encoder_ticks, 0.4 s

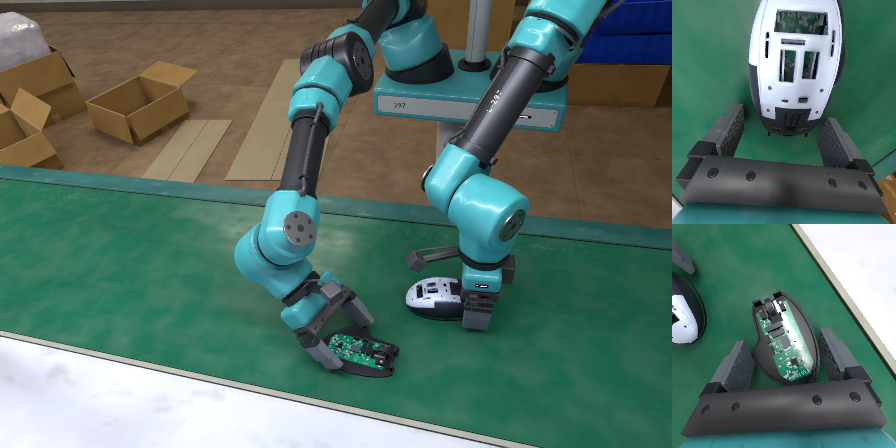R joints -3 83 28 28 60 93, 873 -55 22, 17 70 -69, 97 -24 0, 81. L joints -10 63 81 -29 44 -49, 733 122 22, 0 0 -100, -99 -15 1, 90. Camera 1246 134 648, -67 -32 -67, -35 93 -10
2010,2991,2367,2367,2729,3106,81,1932,2761,2968,1720,2551,1490,90

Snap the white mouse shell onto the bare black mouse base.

2010,2991,2367,2367,2729,3106,75,1924,2770,2959,1723,2553,1495,90
